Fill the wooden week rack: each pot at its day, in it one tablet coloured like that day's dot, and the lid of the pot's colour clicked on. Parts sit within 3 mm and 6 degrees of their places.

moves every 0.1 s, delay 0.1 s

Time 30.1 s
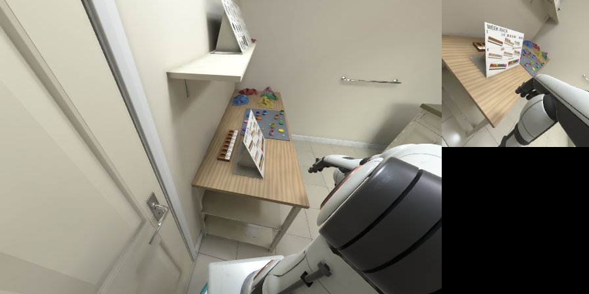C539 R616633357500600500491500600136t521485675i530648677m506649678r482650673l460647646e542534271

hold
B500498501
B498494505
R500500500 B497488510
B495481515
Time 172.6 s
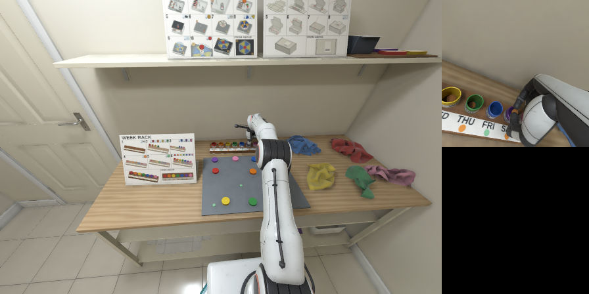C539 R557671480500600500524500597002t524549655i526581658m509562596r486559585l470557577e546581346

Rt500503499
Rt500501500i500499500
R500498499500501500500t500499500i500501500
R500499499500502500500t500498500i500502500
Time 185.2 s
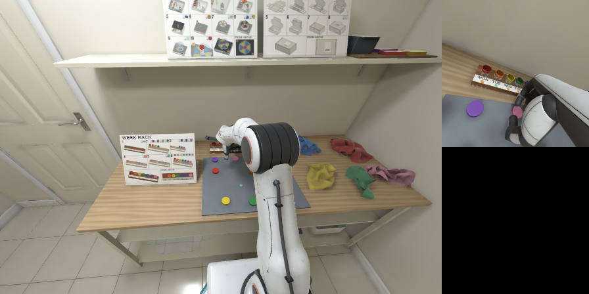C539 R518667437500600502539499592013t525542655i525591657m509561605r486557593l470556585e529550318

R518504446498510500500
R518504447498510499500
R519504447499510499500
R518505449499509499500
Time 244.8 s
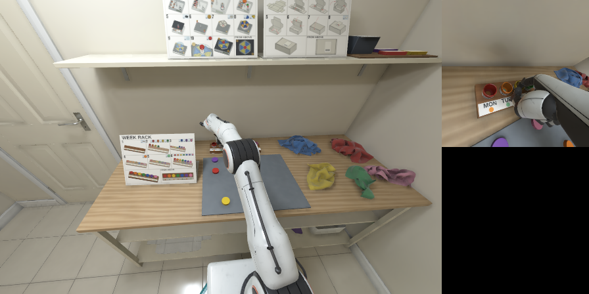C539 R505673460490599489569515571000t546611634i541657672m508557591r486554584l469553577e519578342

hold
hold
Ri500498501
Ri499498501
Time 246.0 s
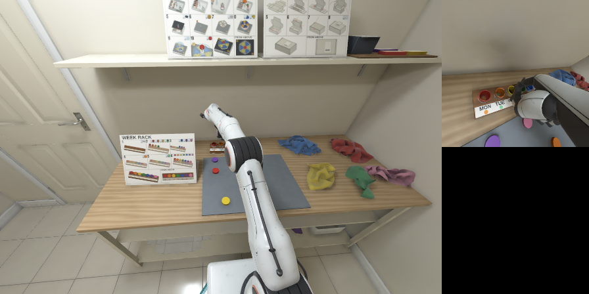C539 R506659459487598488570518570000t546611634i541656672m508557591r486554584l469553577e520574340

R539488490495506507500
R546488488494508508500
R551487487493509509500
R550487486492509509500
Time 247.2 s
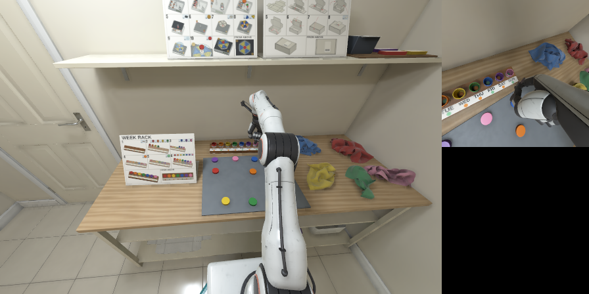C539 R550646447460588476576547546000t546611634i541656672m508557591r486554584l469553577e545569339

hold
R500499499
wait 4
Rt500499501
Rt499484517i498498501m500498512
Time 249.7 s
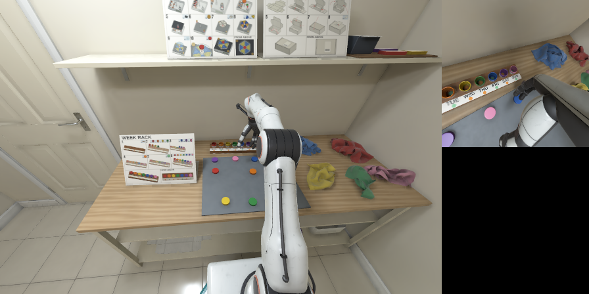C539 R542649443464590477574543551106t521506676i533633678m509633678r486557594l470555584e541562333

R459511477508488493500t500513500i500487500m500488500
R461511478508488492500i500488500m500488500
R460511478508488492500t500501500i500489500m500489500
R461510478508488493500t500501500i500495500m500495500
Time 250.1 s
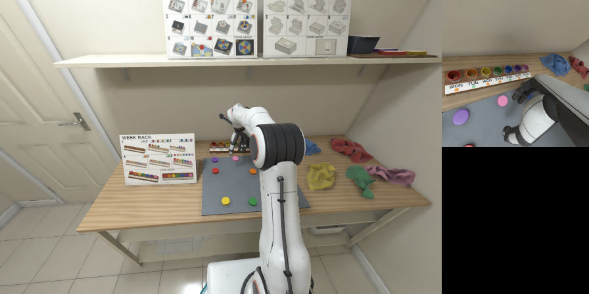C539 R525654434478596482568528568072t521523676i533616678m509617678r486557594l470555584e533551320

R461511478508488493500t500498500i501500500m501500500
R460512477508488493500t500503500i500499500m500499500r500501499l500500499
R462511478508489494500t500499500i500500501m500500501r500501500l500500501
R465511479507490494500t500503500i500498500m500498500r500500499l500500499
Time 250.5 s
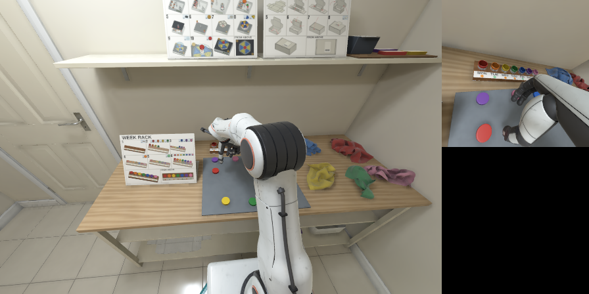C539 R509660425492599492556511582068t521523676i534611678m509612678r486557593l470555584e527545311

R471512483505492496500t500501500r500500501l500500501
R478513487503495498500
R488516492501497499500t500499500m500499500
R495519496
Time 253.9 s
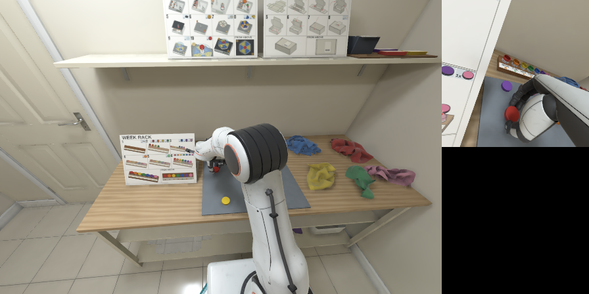C539 R495674419500600500545500589037t521536676i534594678m509594677r486557586l470557578e520547311

R500470527500495500500r500501496l500501497
R500472538500493500500
R500475544500492500500r500501497l500501497
R500477544500491501500
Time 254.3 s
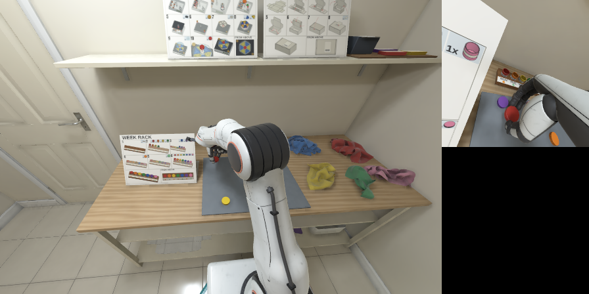C539 R494662432501600499536500593037t521536676i534594678m509594677r486558582l469559574e521548313

R499479546501491501500r500502498
R498483546501491500500
R497488549501491500500
R496493548502491501500
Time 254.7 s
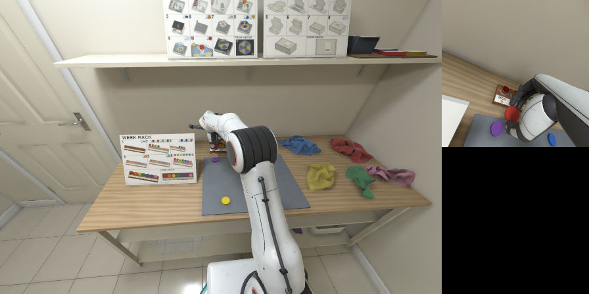C539 R493654452501600498523501597037t521536676i534594678m509594677r486560580l469559572e521556324

R496498546502492501500
R495502541502494501500
R496507535502496501500
R497511527502497501500
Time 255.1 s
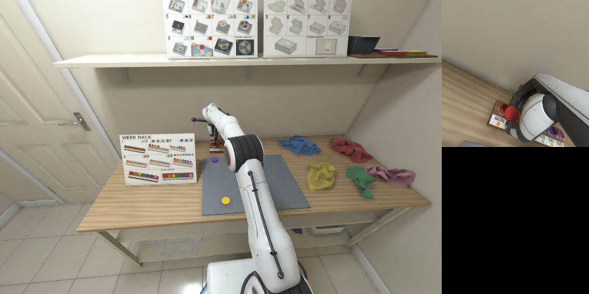C539 R491654472500600499512501599037t521536676i534594678m509594677r486560580l469559572e520571338

R498516516
R499520507
R500518502501500500500
R501512500
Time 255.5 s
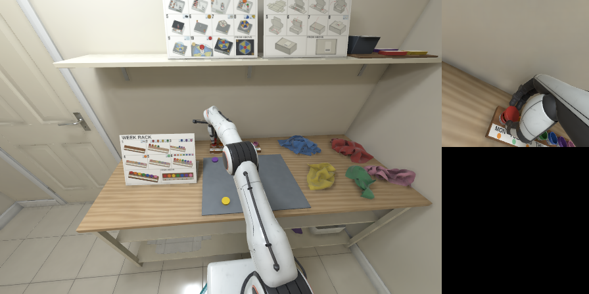C539 R490662478500600499510501599037t521536676i534594678m509594677r486560580l469559572e519582345

hold
hold
hold
R500499499
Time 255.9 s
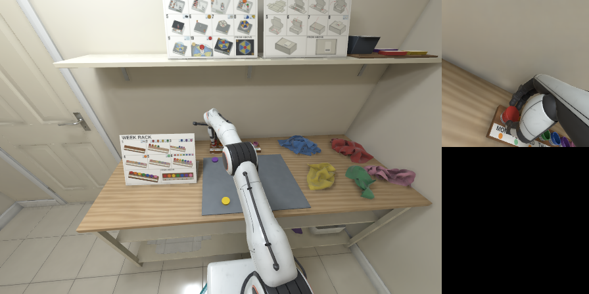C539 R490664478500600500510500599037t521536676i534594678m509594677r486560580l469559572e519583345

hold
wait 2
R501499499t499506499r499501499
R502500500
R502502501
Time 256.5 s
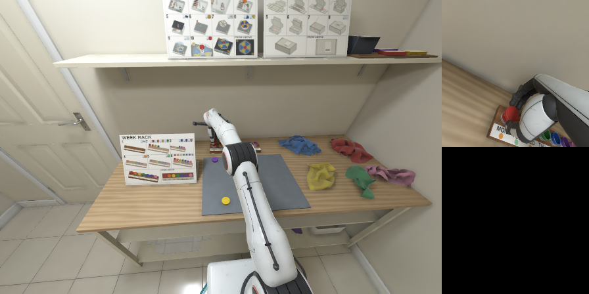C539 R490664478500600500510500599037t521536676i534594678m509594677r486560579l469559572e519583345

R502503500
R501504499
R501504499
R501504499
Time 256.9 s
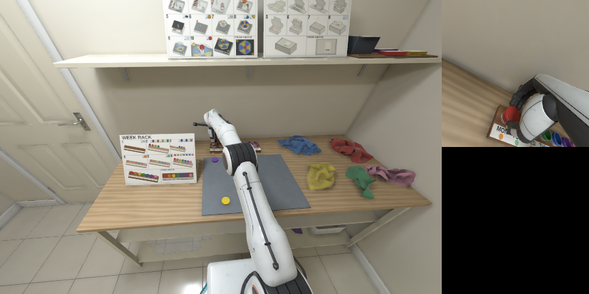C539 R490665479500600500510500599037t520536676i534594678m509594677r486561579l469559572e519584346

R501504499
R501503499
R501503499
R501503499
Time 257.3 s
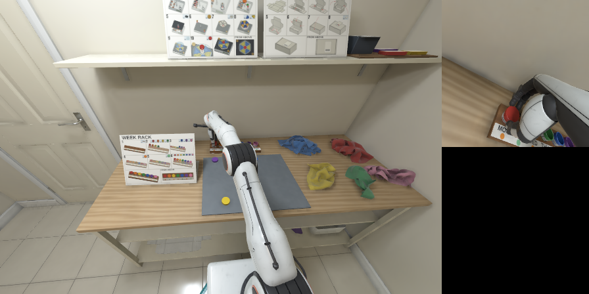C539 R490668478500600500510500599037t520536676i534594678m509594677r486561579l469559572e519585346

R501504499
R500503499
hold
hold
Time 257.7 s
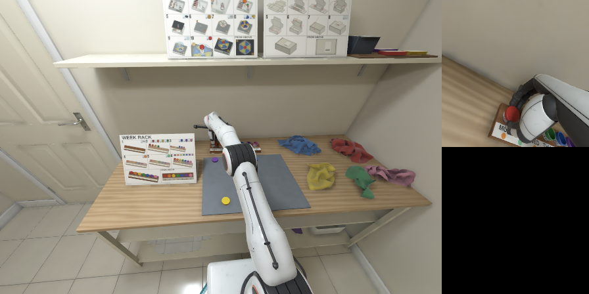C539 R490669478500600500510500599037t520536676i534593678m509594677r486561579l469559572e519585346

R501499499
hold
Rt501503500i500499500m500499500
R501499499500499500500t500501500i500499500m500499500
Rt500499500i500501500m500501500
R501499499500498500500t500498500i500502500m500502500
Rt500498500i500503500m500503500
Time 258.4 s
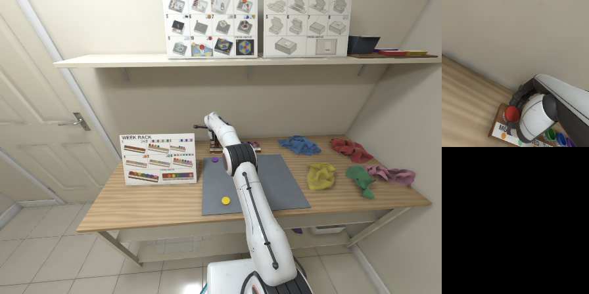C539 R490669479500600500509500600039t520534676i534594678m509595678r486561579l469559572e519585346

R501499499500498501500t500497500i500503500m500503500
R501497499t501492500i500510500m500509500r500500504l501497503
R501492499t501494500r500498505l501496505
R501488499501497500500t501497500m500506500r500497510l501498508
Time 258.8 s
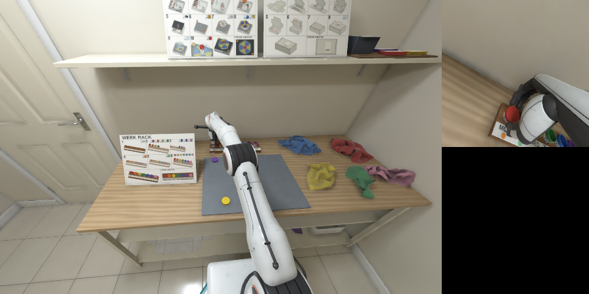C539 R490669478500600500507500600048t520530676i534600678m509600678r486560580l469559573e519585346

R501485499501491500500l501499506
R502487494500487500500t501500500r500500505
R504491485500487500500r500500503l500500502
R505495479500486500500r500500503l500500503
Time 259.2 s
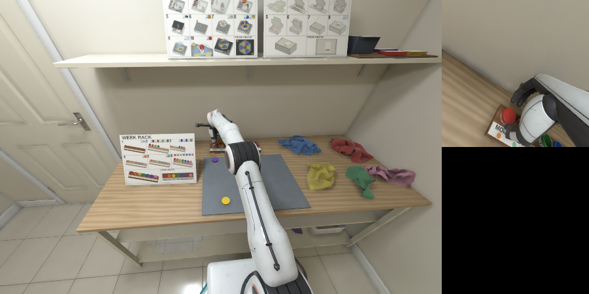C539 R491664478500600500495500600058t521527676i534606678m509606678r486558590l470556581e521582345

R506499478500486501500
R506504483499490501500r500500502l501500502
R503507491
R501508497499499500500
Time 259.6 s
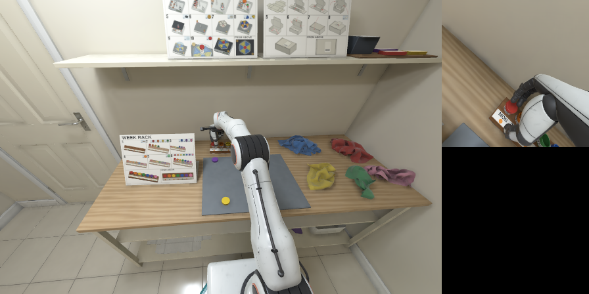C539 R492664470500600501477499597058t521527676i534606678m509606678r486558593l469555584e525572340

R501508499
R501508499
R501512498i500501500
R501514498499500500500
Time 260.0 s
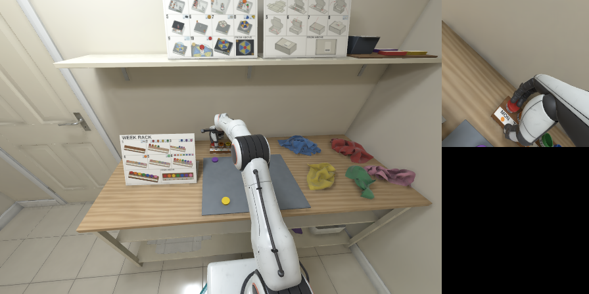C539 R492666470500600501476499597057t521527676i534605678m509605677r486558594l470556585e525572340

Rm500502501
Ri500503501
Ri500504501m500504502
Ri500505501m500505502
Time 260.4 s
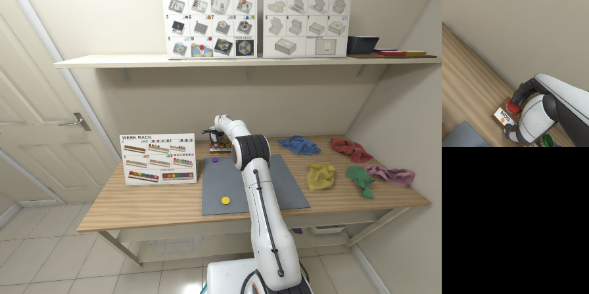C539 R492667471499600503475497597055t521527676i534603677m509603676r486558594l470556585e525572341

Rm500506503
Ri500506502
Ri500506502m500506503
R501509497t500497500i501510501m500510502
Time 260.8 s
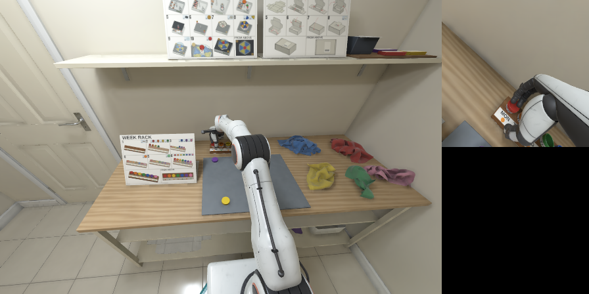C539 R492667471499600503476497597055t521527676i533604677m509604677r486558594l470556585e525572341

R501498499i501511501m500511502
R502486500i501511501m500511502
R504478498i500504500
R510476492i500496499m500497499
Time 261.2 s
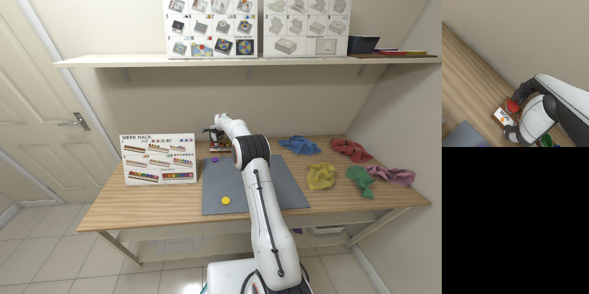C539 R493665470500600501475499597068t521524676i534614679m509614679r486558594l470556585e525572340

R519486483499499500500i500495499m500494498
R527496476499498500500i500496500
R534501470500498500500
R538502466500497500500
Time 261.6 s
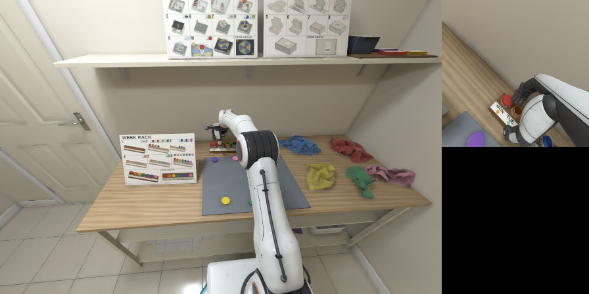C539 R500659464500600500474500597065t521524676i534610678m509610678r486558594l470556585e529564334

R540503464499497500500
R541504465499497500500
R540504466499497500500
R540504466498497500500
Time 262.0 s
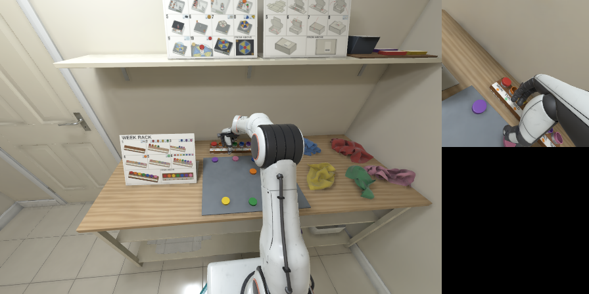C539 R517660449500600501470499595064t521524676i534609678m509610678r486558594l470556585e536553323

R540503465498497500500
R538503466499497500500
R539504466499497500500
R540504466499497500500
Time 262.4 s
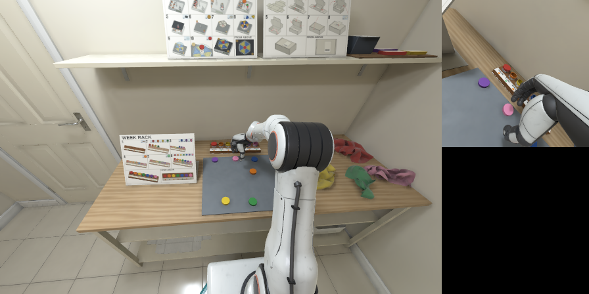C539 R533662435500600501466499594064t521524676i534609678m509610678r486558594l470556585e543546314

R536503469
R532504472498498500500
R526507477
R519510483499499500500
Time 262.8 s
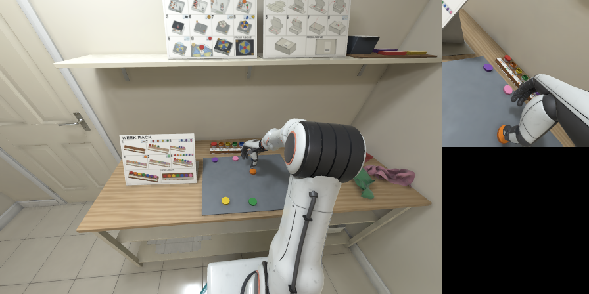C539 R549663421500600501463499593064t521524676i534609678m509610678r486558594l470556585e548543307

R511515490
R506518495
R502516498
R501509499
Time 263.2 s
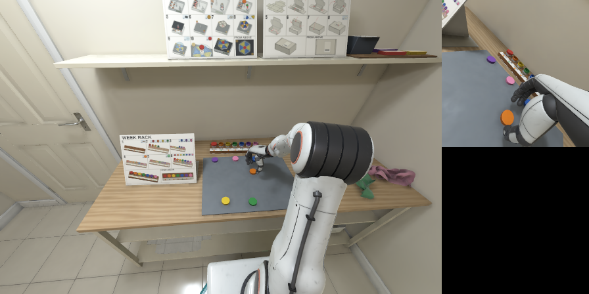C539 R555670416499600500462500593064t521524676i534609678m509610678r486558594l470556585e550543307

hold
R500500499
hold
hold
hold
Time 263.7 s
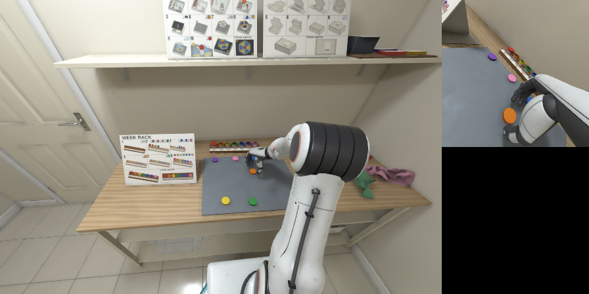C539 R555672416500600500462500593064t521524676i534609678m509610678r486558594l470556585e551544309

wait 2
R501505500t500502500i500496499m500497500
R501511500t500508500i500490499m500492500
R501514500t500511500i500488500m500489500
R501512499t500510500i500489500m500489500
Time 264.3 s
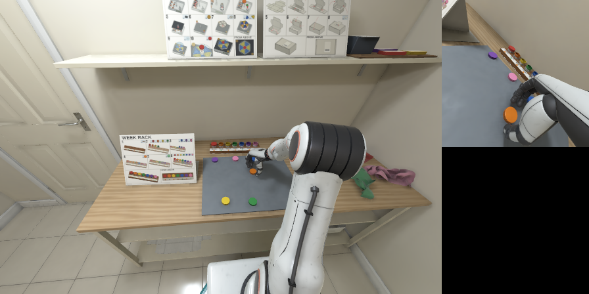C539 R555676416500600500462500593053t521529676i534602678m509604678r486558594l470556585e551545310

R500506499t500509500i500490500m500489500
R500502499t500509500i500495500m500496500
Rt500499500i499500500m501500500
Rt500502499i499500499m500499499r500500499l500500499
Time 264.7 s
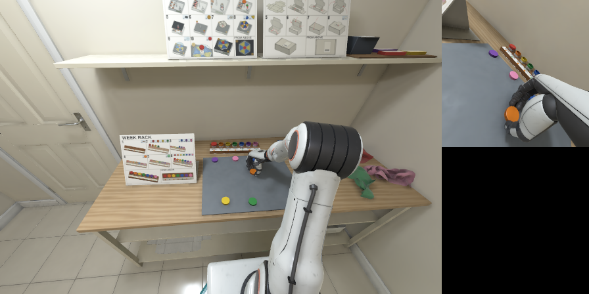C539 R556678417500600499462500593038t521535677i534593678m509595678r486558594l470556585e552546312

Rt501506499i499497499m500496499r500500496l501500496
Rt501506499
Rt500507499i500496500r500500496l501501496
Rt500507499m500496499r500500496l501501496
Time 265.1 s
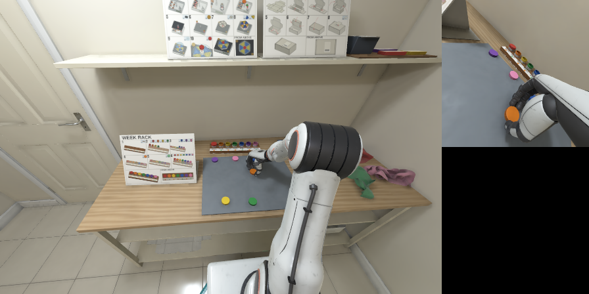C539 R556678417500600499462501593037t522535676i533593678m509594678r486557590l470556581e552546312

Ri500496499r500500496
Rr500501496l500501497
R500495499r500501496l500501497
R500486499
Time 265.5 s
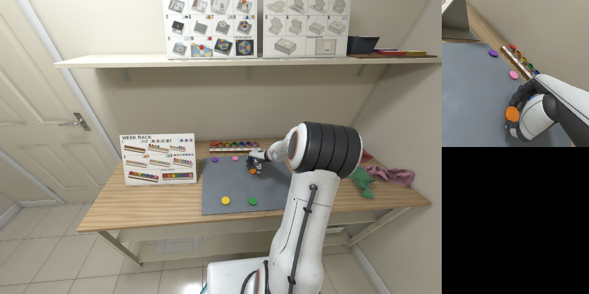C539 R556678417500600499462501593037t521535677i534592678m509594678r486558585l470557576e551546312

R496478503501501500500r499501496l500501497
R492476508500503500500
R485482517500504500500
R478487525500505500500r500502498l500501499
